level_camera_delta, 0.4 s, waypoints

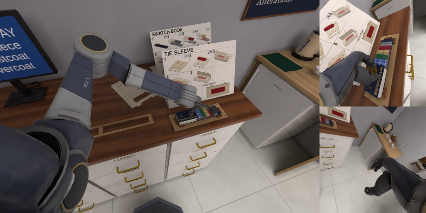R 499 365 -36, 0 100 0, 51 0 86, 63, tips 15 8 124, 24 85 125, 6 86 125, -10 40 66, -21 39 60. L 158 543 414, -1 100 0, -53 -1 -85, 18, tips 15 -32 124, 23 -64 125, 7 -65 125, -10 -42 56, -22 -41 51. Base. Head 21 50. Camera 603, 0 77 64, 100 0 0

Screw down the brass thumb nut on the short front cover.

R500500500500500500499t500500500i500500500m500500500r500500500l500500500 L501499500500527499502t500502500i500498500m500498500r500500500l500500501 B500500500 E500500
